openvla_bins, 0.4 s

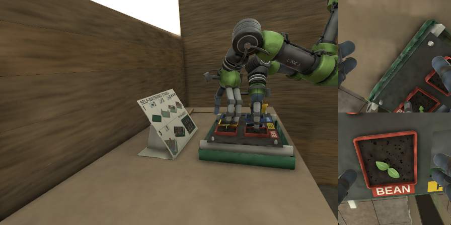R 345 38 738, 8 97 23, 40 -25 88, 97, tips 0 -58 145, 12 56 147, -12 56 147. L 177 5 606, -8 98 20, -14 -21 97, 97, tips 0 58 146, 12 -57 146, -12 -57 147. Base. Camera 356, -9 -97 -22

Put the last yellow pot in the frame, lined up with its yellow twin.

156 86 181 126 157 136 198 128 128 128 128 128 128 128 128 128 128 128 128 128 128 128 197 128 128 128 128 128 128 128 128 128 128 128 128
